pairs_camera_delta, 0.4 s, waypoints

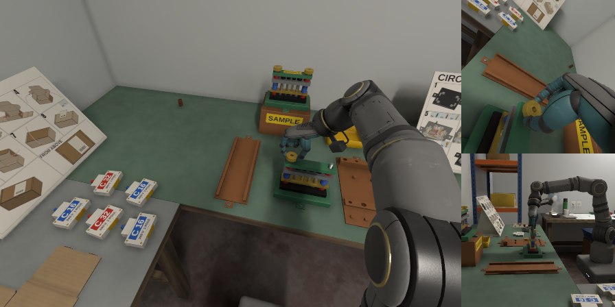R 163 5 587, 1 73 68, -83 -37 41, 13, tips 12 21 105, 14 56 105, 5 38 53. Base. Camera 1345, 0 -73 -69

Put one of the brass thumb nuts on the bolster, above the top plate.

position x=+0 y=+1 z=+1 rotation rx=+0.2 ry=+37.7 rz=+36.2 grip=-13 thumb thumb_x=+4 thumb_y=+13 thumb_z=-3 index index_x=+1 index_y=-11 index_z=-3 middle middle_x=+0 middle_y=+0 middle_z=+0 | base forward=+0 left=+0 turn_left=+0.0
